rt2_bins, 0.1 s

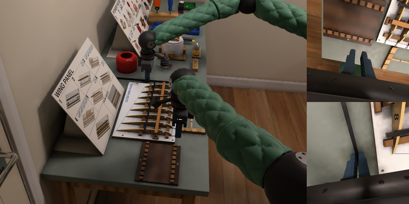R 967 -173 -1, 0 0 -100, -21 98 0, 6. L 699 269 117, 0 0 -100, 21 -98 0, 14. Camera 535 1076 878, 24 -75 -61, -95 -32 2

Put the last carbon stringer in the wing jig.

0 128 128 138 128 128 126 255 128 128 128 128 128 128 223
